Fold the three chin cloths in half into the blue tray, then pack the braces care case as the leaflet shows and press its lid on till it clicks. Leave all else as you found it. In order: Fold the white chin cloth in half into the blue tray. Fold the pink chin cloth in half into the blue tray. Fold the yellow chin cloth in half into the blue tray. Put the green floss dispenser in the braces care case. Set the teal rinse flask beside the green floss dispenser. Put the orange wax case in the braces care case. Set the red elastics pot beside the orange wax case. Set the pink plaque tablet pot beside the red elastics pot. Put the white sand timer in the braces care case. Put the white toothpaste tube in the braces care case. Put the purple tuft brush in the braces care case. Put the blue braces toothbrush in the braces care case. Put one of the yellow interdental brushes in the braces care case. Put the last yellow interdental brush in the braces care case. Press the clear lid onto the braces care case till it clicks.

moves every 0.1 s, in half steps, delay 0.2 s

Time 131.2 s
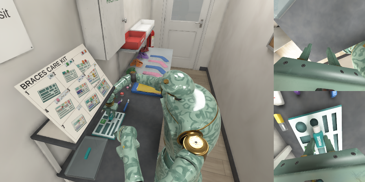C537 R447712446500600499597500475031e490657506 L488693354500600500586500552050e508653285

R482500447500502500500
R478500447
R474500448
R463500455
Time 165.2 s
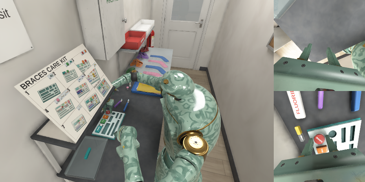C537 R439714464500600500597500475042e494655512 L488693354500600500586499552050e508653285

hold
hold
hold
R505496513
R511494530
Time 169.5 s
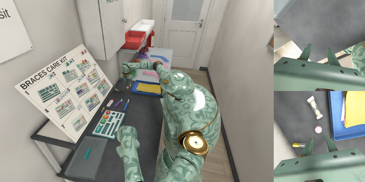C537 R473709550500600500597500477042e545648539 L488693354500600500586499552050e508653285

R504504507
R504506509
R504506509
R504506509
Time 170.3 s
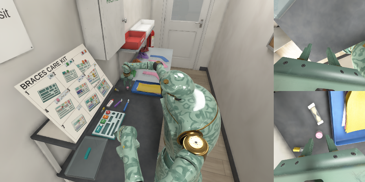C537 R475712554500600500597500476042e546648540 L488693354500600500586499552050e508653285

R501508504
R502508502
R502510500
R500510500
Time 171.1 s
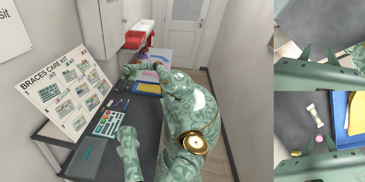C537 R475717554500600500597500476042e545649539 L488693354500600500586499552050e508653285

R500508500
hold
hold
hold
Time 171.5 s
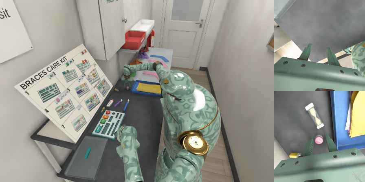C537 R475719554500600500597500476042e545649539 L488693354500600500586499552050e508653285

R502498500500500500497
hold
R500500500500500500497
R500500500
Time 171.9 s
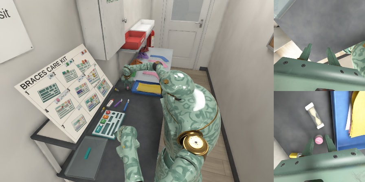C537 R475719554500600500597500476039e545649539 L488693354500600500586499552050e508653285

R500500500500500500497
R502498500
R502498500500500500497
hold
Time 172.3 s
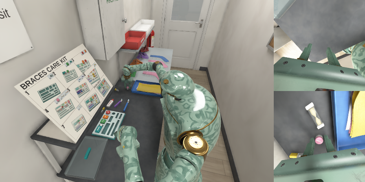C537 R475719554500600500597500476032e545649539 L488693354500600500586499552050e508653285

R500500500500500500497
hold
R502498500500500500497
R502498500
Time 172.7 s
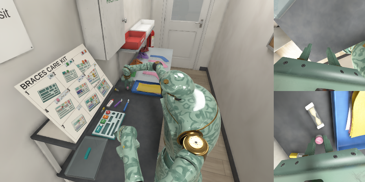C537 R475719554500600500597500476026e545649539 L488693354500600500586499552050e508653285

R500498500500500500497
hold
hold
hold
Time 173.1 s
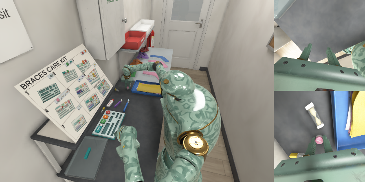C537 R475719554500600500597500476024e545649539 L488693354500600500586499552050e508653285

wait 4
R502482498
R500466492
R499460484498500500500
R497464476
R494478462
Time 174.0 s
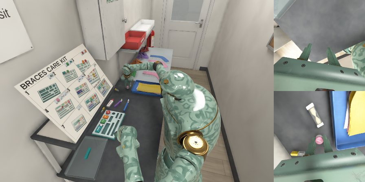C537 R475714553500600500597500476024e546648539 L488693354500600500586500552050e508653285

R491492451500502500500
R486498438
R484498426
R481498416
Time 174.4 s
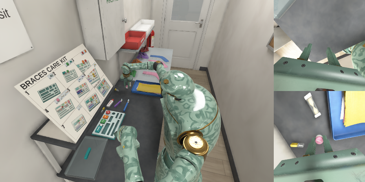C537 R473710544500600500597500475024e545648539 L488693354500600500586499552050e508653285

R480498410
R479498406
R479496406
R480498408500502500500
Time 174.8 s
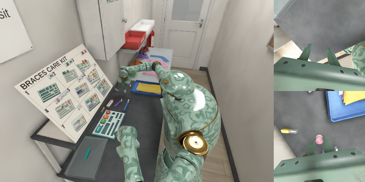C537 R469710526500600500597500475024e539649538 L488693354500600500586500552050e508653285

R480498410e455500490
R481498416
R480498420
R480502420
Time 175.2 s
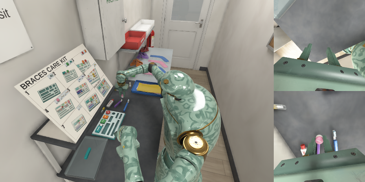C537 R464710506500600500597500475024e529650536 L488693354500600500586500552050e508653285

R478502421
R479502423
R479504423
R477504423
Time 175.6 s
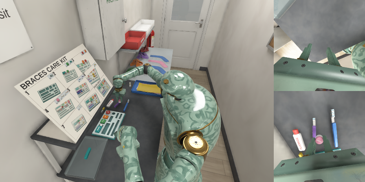C537 R459710488500600500597500475024e516652530 L488693354500600500586500552050e508653285

R475504424
R478504429
R480504439
R483504452e464496469
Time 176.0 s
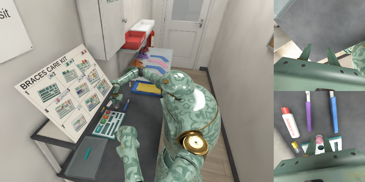C537 R454711472500600500597500475024e504654522 L488693354500600500586500552050e508653285

R488504466e474498477
R494500483
hold
hold
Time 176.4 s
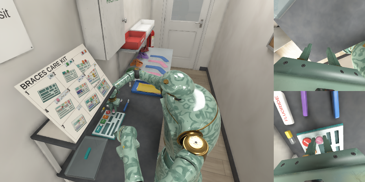C537 R451712462500600500597500475024e498654517 L488693354500600500586499552050e508653285

hold
hold
R500502500
R500506500
R498508500502500500500
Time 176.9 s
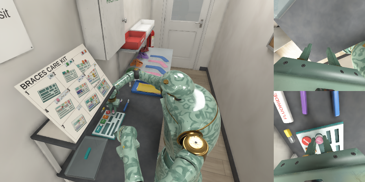C537 R450712462500600499597500475024e498654517 L488693354500600500586499552050e508653285

R498508500
R500506500
R502504500
R502504500
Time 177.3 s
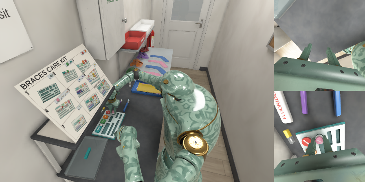C537 R450714462500600500597500475024e498655516 L488693354500600500586499552050e508653285

R502504500
R500506500
R500506500
R502506500
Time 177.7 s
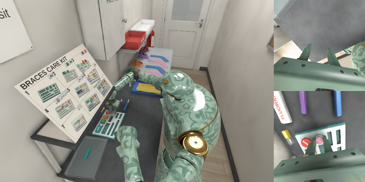C537 R450715462500600500597500475024e498656516 L488693354500600500586499552050e508653285

R502504502
R500504502
R500506500
R500498500
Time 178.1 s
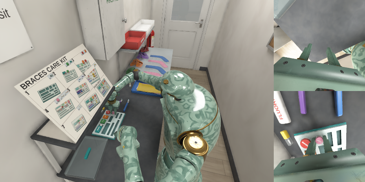C537 R450717462500600500597500475024e498656516 L488693354500600500586499552050e508653285

hold
hold
hold
hold
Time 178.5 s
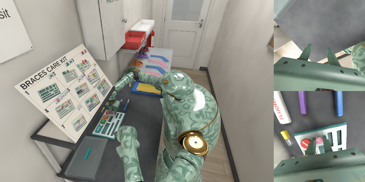C537 R450717462500600500597500475024e498656516 L488693354500600500586499552050e508653285

hold
R502500500500500500506
hold
hold
hold
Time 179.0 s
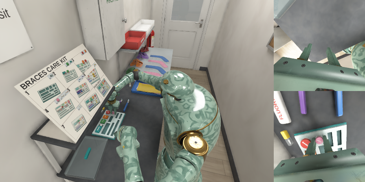C537 R450717462500600500597500475030e498656516 L488693354500600500586500552050e508653285

hold
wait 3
R500488502
R500476502
R500472500
